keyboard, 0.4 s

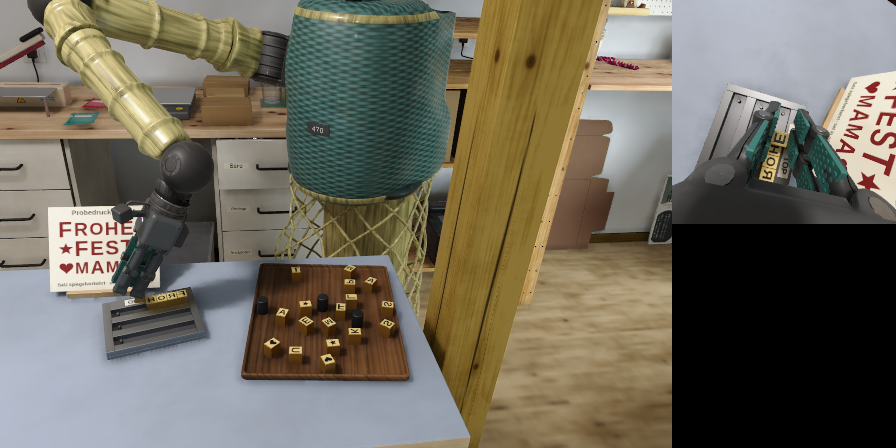R -336 541 776, -45 87 -21, -41 1 91, 21. Base. Camera 1460, 2 47 88, 100 -4 0

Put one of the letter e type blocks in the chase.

> d1 f19 x21
